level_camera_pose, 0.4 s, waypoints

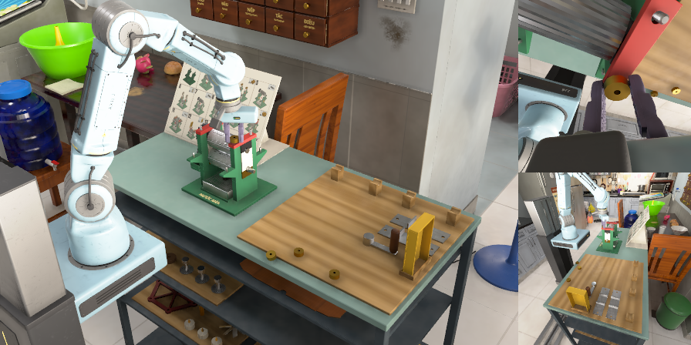R -100 741 1416, 0 100 0, 100 0 -10, 25. Base. Camera 955, -1 52 86, 100 3 0
R475685604500600500600500490025 B500500500

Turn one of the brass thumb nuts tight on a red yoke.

R476685606500600500559500419000
